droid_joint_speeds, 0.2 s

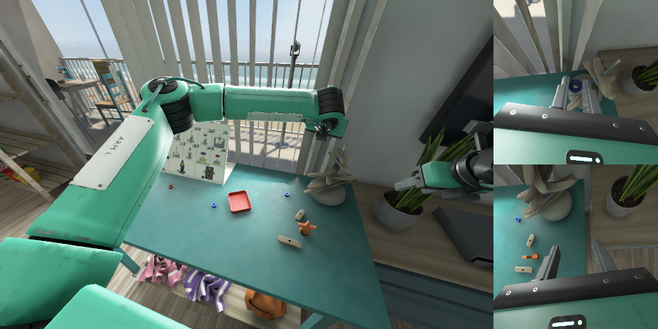R joints 137 64 -124 126 -96 66 54, 574 -295 292, 53 7 -84, 13 -99 0, 52. L joints 110 10 -99 83 -112 63 66, 755 -86 316, 69 -20 -70, -29 -96 -1, 21. Torso joints 554. Base. Head 17 36. Camera 166 24 600, 76 24 -61, 29 -96 -1

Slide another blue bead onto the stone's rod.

[0.01, -0.01, 0.01, -0.01, 0.02, 0.01, 0.00, 0.53, 0.03, -0.46, 0.11, -0.62, 0.31, -0.08, -0.47, 1.00, -0.007, 0.000, 0.000, 0.00, 0.00, 0.00]
